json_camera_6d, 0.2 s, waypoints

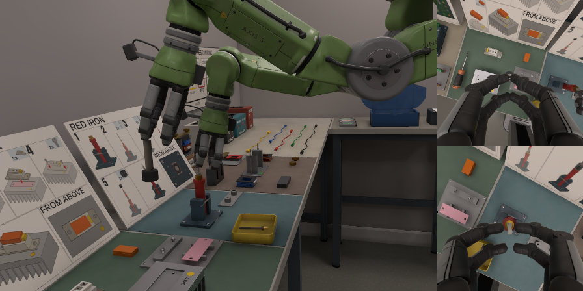R -36 56 932, -21 96 17, -15 -20 97, 15, tips 19 -16 130, 18 15 130, -18 12 129, -18 -13 130. L -105 -19 652, -28 93 23, 8 -21 97, 1, tips 18 7 147, 18 -9 147, -18 -5 145, -18 5 145. Base. Camera 382, -6 -98 -21
{"right": {"position": [-0.036, 0.056, 0.932], "rotation": [-0.966, -0.176, -0.188, -0.152, -0.202, 0.968], "gripper": 0.015, "thumb": [0.019, -0.016, 0.130], "index": [0.018, 0.015, 0.130], "middle": [-0.018, 0.012, 0.129], "ring": [-0.018, -0.013, 0.130]}, "left": {"position": [-0.105, -0.019, 0.652], "rotation": [-0.955, -0.296, 0.016, 0.082, -0.213, 0.974], "gripper": 0.001, "thumb": [0.018, 0.007, 0.147], "index": [0.018, -0.009, 0.147], "middle": [-0.018, -0.005, 0.145], "ring": [-0.018, 0.005, 0.145]}, "base": [0.000, 0.000, 0.000]}

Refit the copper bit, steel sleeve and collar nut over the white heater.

{"right": {"position": [-0.038, 0.022, 0.925], "rotation": [-0.967, -0.174, -0.187, -0.151, -0.202, 0.968], "gripper": 0.042, "thumb": [0.019, -0.031, 0.131], "index": [0.018, 0.031, 0.130], "middle": [-0.018, 0.030, 0.130], "ring": [-0.018, -0.030, 0.131]}, "left": {"position": [-0.105, -0.019, 0.653], "rotation": [-0.955, -0.297, 0.016, 0.082, -0.213, 0.974], "gripper": 0.000, "thumb": [0.018, -0.007, 0.140], "index": [0.018, 0.013, 0.136], "middle": [-0.018, 0.013, 0.135], "ring": [-0.018, -0.013, 0.136]}, "base": [0.000, 0.000, 0.000]}
